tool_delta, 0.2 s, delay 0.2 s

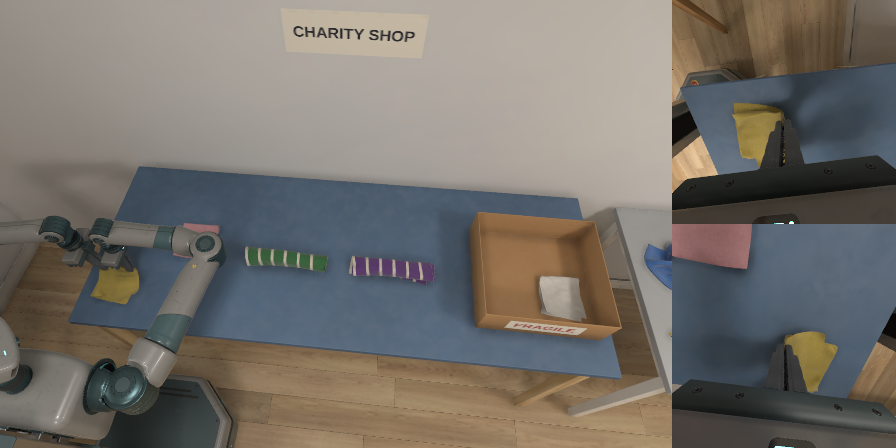R -782 1368 676, -12 99 0, -7 -1 -100, 3. L -879 1369 683, 12 99 -1, 7 1 100, 3. Base. Camera 2245, -1 85 53, 100 2 0

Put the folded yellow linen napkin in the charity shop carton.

R499501493500500500503 L498499493500500500502 B500500500
